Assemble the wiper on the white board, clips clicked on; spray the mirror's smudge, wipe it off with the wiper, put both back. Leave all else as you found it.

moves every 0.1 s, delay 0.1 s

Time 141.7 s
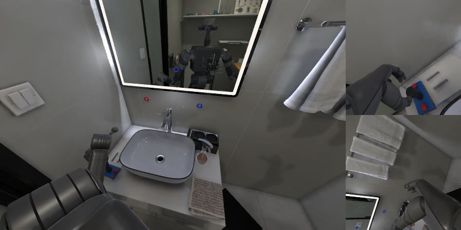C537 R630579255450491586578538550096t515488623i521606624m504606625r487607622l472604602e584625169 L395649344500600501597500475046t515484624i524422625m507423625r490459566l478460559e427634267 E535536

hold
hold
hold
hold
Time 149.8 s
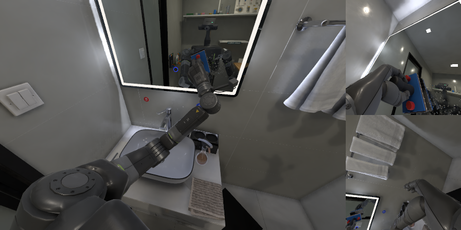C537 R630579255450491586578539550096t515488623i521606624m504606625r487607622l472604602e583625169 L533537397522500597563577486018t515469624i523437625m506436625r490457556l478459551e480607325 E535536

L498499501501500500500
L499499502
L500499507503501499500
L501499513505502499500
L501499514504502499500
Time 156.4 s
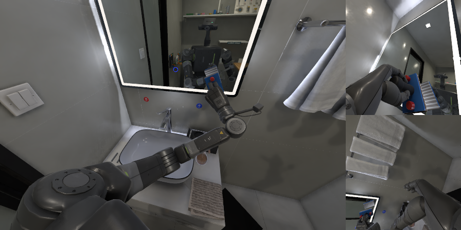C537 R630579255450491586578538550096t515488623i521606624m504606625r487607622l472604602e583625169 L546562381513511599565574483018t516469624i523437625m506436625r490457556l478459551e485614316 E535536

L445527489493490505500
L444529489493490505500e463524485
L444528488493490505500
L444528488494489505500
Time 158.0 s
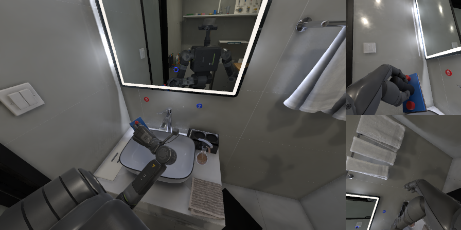C537 R630579255450491586578538550096t515488623i521606624m504606625r487607622l472604602e583625169 L455608361460553575571570488018t516470624i524437625m507436625r490457556l478459551e441637273 E535536

L442522489486487485500
L441522489485487484500e493499491
L442523489484488483500e492498497
L444524490484488483500e494498502
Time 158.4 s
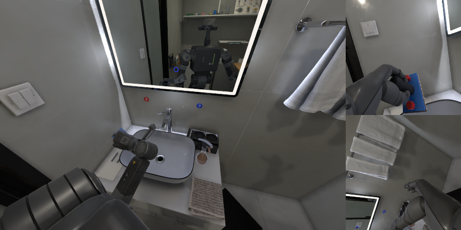C537 R630579255450491586578538550096t515488623i521606624m504606625r487607622l472604602e583625169 L427620354463577552587548491018t515470624i524437625m507436625r490457556l478459551e436637266 E535536

L448527490484489483500e496499505
L452531491484490483500e496499507
L459536492484491484500e497499508
L465541493485492485500e497498507
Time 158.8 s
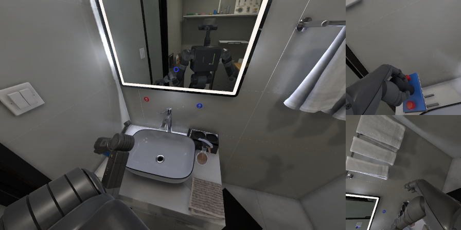C537 R630579255450491586578538550096t515488623i521606624m504606625r487607622l472604602e584625169 L406633348478594528597523497018t516470624i524437625m507436625r490457556l478459551e435636268 E535536

L472548494486493487500e499499502
L479552495488495489500e501500500
L487548497492497493500e499500496
L494538498496498497500e497500493
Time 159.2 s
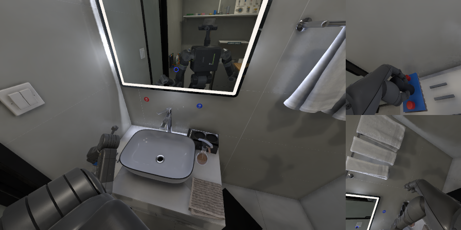C537 R630579255450491586578538550096t515488623i521606624m504606625r487607622l472604602e584625169 L396654344495600508600505503018t516469624i524437625m507436625r490457556l478459551e434636268 E535536

L498525499498499499500e498499494
L500513500
L500505501
hold
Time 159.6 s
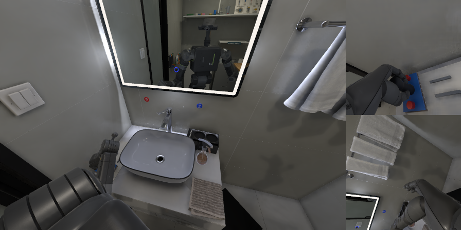C537 R630579255450491586578538550096t515488623i521606624m504606625r487607622l472604602e584625169 L395664344497600505600503504018t516469624i524437625m507436625r490457556l478459551e434636267 E535536

hold
L501498501
hold
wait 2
L500505499500500498500
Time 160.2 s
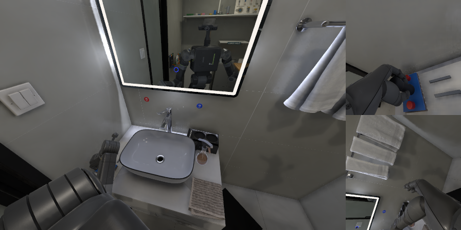C537 R630579255450491586578538550096t515488623i521606624m504606625r487607622l472604602e584625169 L395664344497600506600503504018t516469624i524437625m507436625r490457556l478459551e434636267 E535536

L500511498499500497500
L500513498499499497500
L501510499
L501507500500500499500
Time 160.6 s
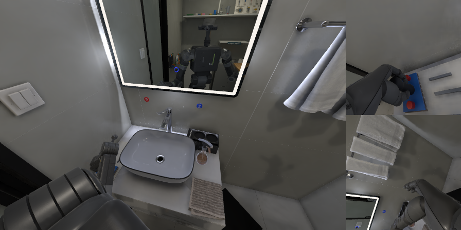C537 R630579255450491586578538550096t515488623i521606624m504606625r487607622l472604602e584625169 L395669343500600505600499505018t516469624i524437625m507436625r490457556l478459551e435637266 E535536

L501505500
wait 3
L500499501500500500500
hold
L500500501
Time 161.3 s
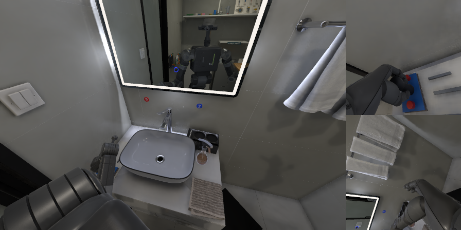C537 R630579255450491586578538550096t515488623i521606624m504606625r487607622l472604602e584625169 L395670343501600505600499504018t516470624i524437625m507436625r490457556l478459551e435637266 E535536

hold
Lt501486496i498507498m499507498
Lt500498500i500501500m500501500
Lt500501500i500499500m500499500
Lt500501500i500499500m500498500
Lt500501500i500498500m500498500
Lt500502500i500498500m500498500
Lt500508500i500492500m500493500r500502502l500501501
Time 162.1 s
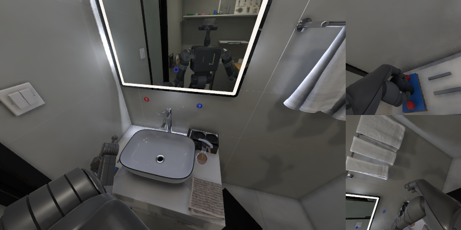C537 R630579255450491586578538550096t515488623i521606624m504606625r487607622l472604602e584625169 L395670343501600505600499504024t516472625i524435625m506433625r490457556l478459551e435637266 E535536

Li500493500m500494500r500501504l500501503
Lt500505500r500503505l501503504
Lr500501506l501501505
L501497501t500503500i499497500m500497500
